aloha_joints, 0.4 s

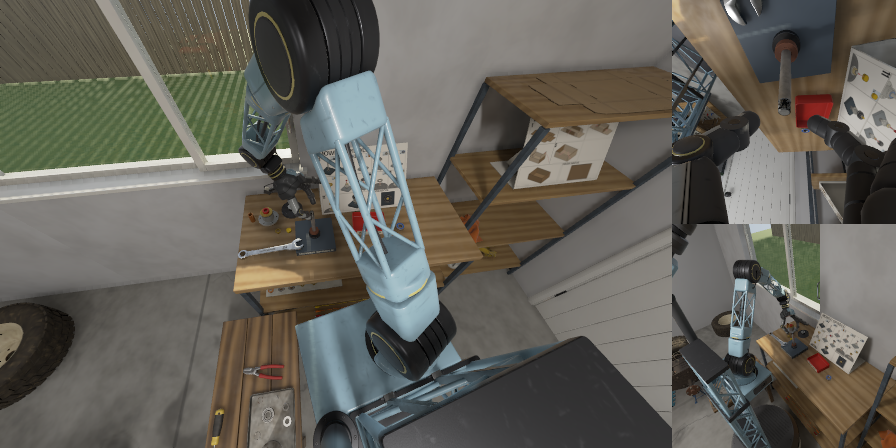R joints -20 29 -1 110 -22 65 59, 578 88 208, -22 -44 -87, 90 -44 0, 54, tips 0 -40 176, 30 124 157, 0 38 178, -30 124 157. Torso joints 531. Camera 10 179 855, 57 -20 -80, -33 -94 0
[-0.356, 0.504, -0.011, 1.919, -0.379, 1.133, 1.036, 0.35, 0.000, -0.040, 0.176, 0.030, 0.124, 0.157, 0.000, 0.038, 0.178, -0.030, 0.124, 0.157, 0.531]

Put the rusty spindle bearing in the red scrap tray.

[-0.354, 0.602, -0.009, 1.940, -0.403, 1.022, 1.088, 0.35, 0.000, -0.040, 0.176, 0.030, 0.124, 0.157, 0.000, 0.038, 0.178, -0.030, 0.124, 0.157, 0.531]
